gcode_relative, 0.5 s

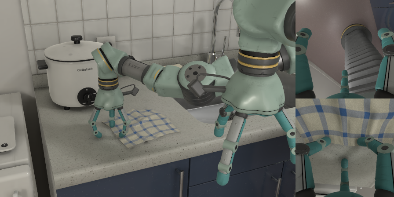R 552 -541 865, 0 0 -100, 35 93 0, 64, tips 0 -42 146, 33 19 146, -34 20 146. L 452 -22 1075, 0 0 -100, 0 -100 0, 142, tips 0 82 147, 71 -41 147, -71 -41 147. Camera 784 371 1398, -33 -85 -41, -93 37 0

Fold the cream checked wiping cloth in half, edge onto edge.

T1 G91 G1 X2.2 Y0.3 Z-0.1 A0.0 B0.0 C0.0 S79.0
T1 M100 (thumb) 0.0 -0.1 0.1
T1 M100 (index) 2.1 1.0 -0.4
